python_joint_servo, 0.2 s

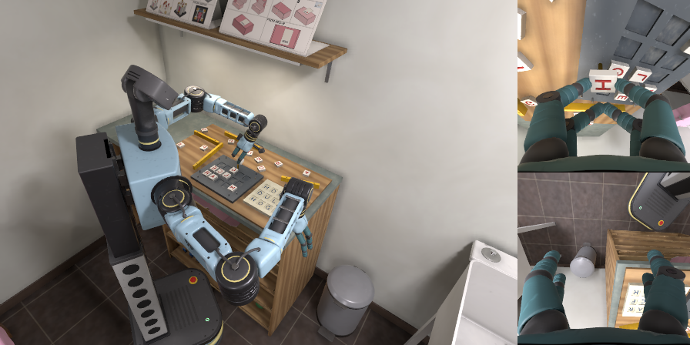R joints 101 83 -93 120 -85 96 97, 392 -343 163, 0 0 -100, -50 86 0, 112, tips 19 -66 131, 19 66 131, -19 66 131, -19 -66 131. L joints 94 37 -103 89 -82 104 -87, 449 224 94, -32 26 -91, -73 -69 6, 27, tips 19 21 130, 19 -22 131, -19 -5 125, -19 5 125. Torso joints 711. Base. Camera -15 -844 967, 37 68 -64, 90 -44 5
right.servo_j([1.767, 1.440, -1.629, 2.089, -1.480, 1.677, 1.698])
right.gripper.move(0.112)
right.move_thumb(0.019, -0.066, 0.131)
right.move_index(0.019, 0.066, 0.131)
right.move_middle(-0.019, 0.066, 0.131)
right.move_ring(-0.019, -0.066, 0.131)
left.servo_j([1.640, 0.650, -1.797, 1.546, -1.430, 1.807, -1.510])
left.gripper.move(0.027)
left.move_thumb(0.019, 0.021, 0.130)
left.move_index(0.019, -0.022, 0.131)
left.move_middle(-0.019, -0.005, 0.125)
left.move_ring(-0.019, 0.005, 0.125)
torso.move(0.711)
base.move(0.000, 0.000, 0.000)

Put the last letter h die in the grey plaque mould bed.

right.servo_j([1.767, 1.441, -1.629, 2.091, -1.479, 1.676, 1.698])
left.servo_j([1.605, 0.462, -1.796, 1.491, -1.470, 1.803, -1.619])
left.gripper.move(0.012)
left.move_thumb(0.019, -0.007, 0.117)
left.move_index(0.019, 0.020, 0.107)
left.move_middle(-0.019, 0.017, 0.111)
left.move_ring(-0.019, -0.017, 0.110)
